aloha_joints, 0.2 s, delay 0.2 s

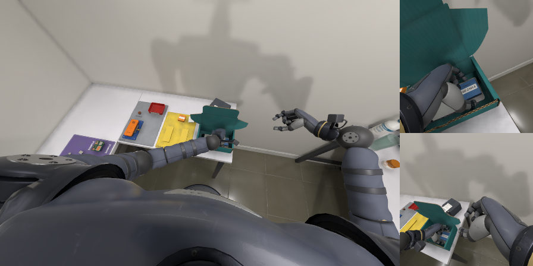R joints -3 42 5 115 75 -61 24, 472 -239 289, -2 71 -71, 100 3 0, 18, tips 15 24 124, 16 70 125, 6 44 75, -10 40 66, -22 39 60. L joints 20 10 -63 81 -7 -53 77, 467 -57 29, 1 -29 -96, -100 -2 0, 38, tips 15 -10 124, 15 -83 125, 6 -43 68, -10 -42 59, -22 -40 54. Torso joints 878. Base. Head 12 62. Camera 113 13 767, 45 10 -89, 21 -98 0
[0.353, 0.175, -1.099, 1.413, -0.130, -0.921, 1.345, 0.40, 0.015, -0.010, 0.124, 0.015, -0.083, 0.125, 0.006, -0.043, 0.068, -0.010, -0.042, 0.059, -0.022, -0.040, 0.054, -0.050, 0.729, 0.087, 2.002, 1.300, -1.059, 0.423, 0.18, 0.015, 0.024, 0.124, 0.016, 0.070, 0.125, 0.006, 0.044, 0.075, -0.010, 0.040, 0.066, -0.022, 0.039, 0.060, 0.878, 0.000, 0.000, 0.000, 0.214, 1.089]

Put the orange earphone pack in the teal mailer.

[0.356, 0.190, -1.092, 1.467, -0.112, -0.962, 1.328, 0.41, 0.016, -0.009, 0.124, 0.015, -0.084, 0.125, 0.006, -0.044, 0.074, -0.010, -0.041, 0.064, -0.022, -0.040, 0.057, -0.050, 0.729, 0.087, 2.003, 1.300, -1.059, 0.424, 0.18, 0.015, 0.024, 0.124, 0.016, 0.070, 0.125, 0.006, 0.044, 0.074, -0.010, 0.040, 0.065, -0.021, 0.039, 0.060, 0.878, 0.000, 0.000, 0.000, 0.213, 1.089]
